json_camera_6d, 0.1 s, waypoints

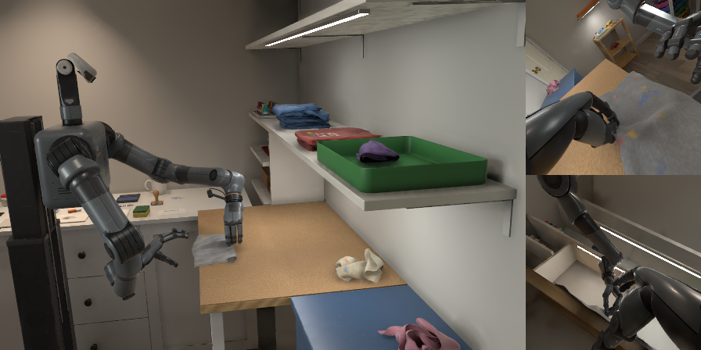R -298 263 1703, 86 22 45, 28 -96 -7, 96, tips 17 -11 122, 29 104 124, 6 105 124, -18 105 121. L -114 237 1731, 4 97 24, -7 -23 97, 0, tips 19 -59 116, 25 -65 123, 6 -43 123, -13 -54 121. Base. Camera 1463, -4 -97 -22
{"right": {"position": [-0.298, 0.263, 1.703], "rotation": [-0.416, -0.191, 0.889, 0.282, -0.957, -0.074], "gripper": 0.096, "thumb": [0.017, -0.011, 0.122], "index": [0.029, 0.104, 0.124], "middle": [0.006, 0.105, 0.124], "ring": [-0.018, 0.105, 0.121]}, "left": {"position": [-0.114, 0.237, 1.731], "rotation": [-0.997, 0.057, -0.058, -0.070, -0.232, 0.970], "gripper": 0.000, "thumb": [0.019, -0.059, 0.116], "index": [0.025, -0.065, 0.123], "middle": [0.006, -0.043, 0.123], "ring": [-0.013, -0.054, 0.121]}, "base": [0.000, 0.000, 0.000]}

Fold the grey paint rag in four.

{"right": {"position": [-0.298, 0.263, 1.703], "rotation": [-0.416, -0.191, 0.889, 0.282, -0.957, -0.074], "gripper": 0.096, "thumb": [0.017, -0.011, 0.123], "index": [0.029, 0.104, 0.124], "middle": [0.006, 0.105, 0.124], "ring": [-0.018, 0.105, 0.121]}, "left": {"position": [-0.114, 0.237, 1.731], "rotation": [-0.996, 0.052, -0.068, -0.078, -0.222, 0.972], "gripper": 0.000, "thumb": [0.020, -0.067, 0.111], "index": [0.024, -0.055, 0.120], "middle": [0.006, -0.038, 0.120], "ring": [-0.013, -0.054, 0.121]}, "base": [0.000, 0.000, -0.001]}
